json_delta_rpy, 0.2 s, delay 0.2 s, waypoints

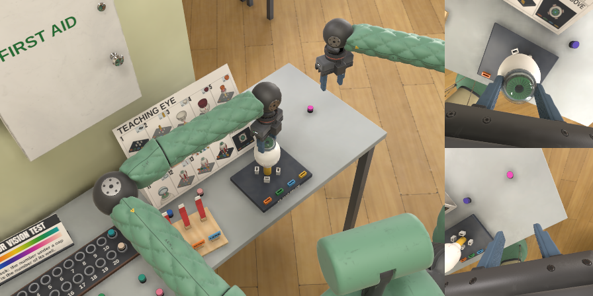R 766 -326 240, -1 0 -100, -1 -100 0, 51. L 675 -46 182, 0 0 -100, 49 -87 0, 55. Base. Camera -231 373 1418, 60 -18 -78, -38 -92 -8

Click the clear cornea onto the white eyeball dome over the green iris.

{"right": {"position": {"x": -0.6, "y": 0.4, "z": 0.6}, "rotation": {"roll": 0.1, "pitch": 0.3, "yaw": -0.1}}, "left": {"position": {"x": 0.1, "y": 0.8, "z": -0.8}, "rotation": {"roll": 0.1, "pitch": -0.2, "yaw": 0.4}, "grip": 0.62}}
